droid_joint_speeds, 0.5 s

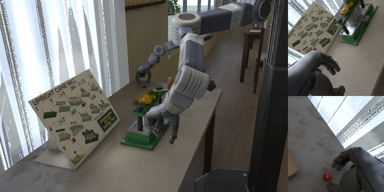R joints 55 53 -88 44 81 -31 -29, 591 -390 36, 0 0 -100, 98 19 0, 35, tips 15 22 124, 24 72 125, 6 72 126, -10 40 66, -22 39 60. L joints 40 80 103 48 -65 -101 -136, 378 581 203, 0 0 -100, -69 72 0, 34, tips 15 -23 124, 23 -72 125, 6 -71 125, -10 -40 66, -21 -39 60. Torso joints 678. Base. Camera 328 1286 622, 15 -92 -37, -99 -14 -3

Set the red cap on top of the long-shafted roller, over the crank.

[-0.08, -0.07, 0.06, -0.14, 0.06, 0.06, -0.13, 0.90, -0.001, 0.021, -0.001, -0.001, -0.028, -0.001, 0.000, -0.022, 0.000, 0.000, 0.000, 0.000, 0.000, 0.000, 0.000, 0.00, 0.00, 0.00, 0.00, 0.00, 0.00, 0.00, 0.65, 0.000, 0.000, 0.000, 0.000, 0.000, 0.000, 0.000, 0.000, 0.000, 0.000, 0.000, 0.000, 0.000, 0.000, 0.000, 0.000, 0.000, 0.000, 0.000]
